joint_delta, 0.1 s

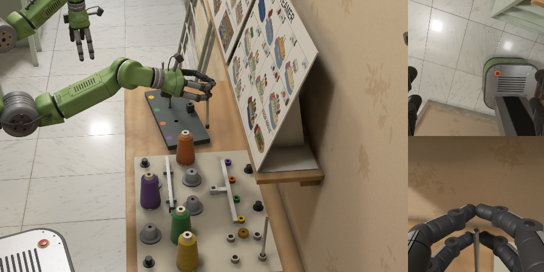R joints 2 -31 85 55 4 -46 109, 688 -237 223, 93 -11 -34, -12 -99 0, 0, tips 18 -6 146, 18 7 146, -18 10 147, -18 -10 147. L joints 18 -33 96 54 71 -160 143, 427 309 127, 0 0 -100, 0 -100 0, 126, tips 18 74 147, 18 -74 147, -18 -74 147, -18 74 147. Torso joints 731. Base. Camera 123 -1537 1144, 31 73 -61, 92 -38 1

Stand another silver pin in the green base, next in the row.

R423460504538410482600500t500503499i500496499m500494498r500505498 B500500500
